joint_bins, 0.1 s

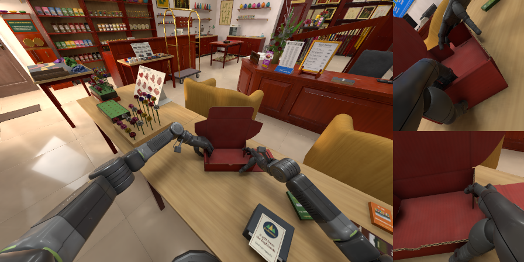R joints 18 42 -23 106 39 -52 67, 518 -212 846, 19 63 -75, 93 -36 -7, 96, tips 0 -1 123, 26 129 108, 1 137 106, -13 131 104, -31 125 83. L joints 64 11 -63 48 104 -61 -72, 564 -31 837, 0 -27 -96, -3 96 -27, 17, tips 15 -34 123, 20 -66 125, 4 -67 125, -13 -67 121, -28 -66 109. Torso joints 299. Base. Head 2 38. Camera 96 1 1400, 77 2 -64, 3 -100 0

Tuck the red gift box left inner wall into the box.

128 128 128 128 128 128 128 255 128 128 128 128 128 128 128 128 128 128 128 128 128 128 128 126 128 132 127 131 128 123 6 128 127 128 129 129 127 128 128 128 128 128 128 128 129 127 128 128 128 128 128 128
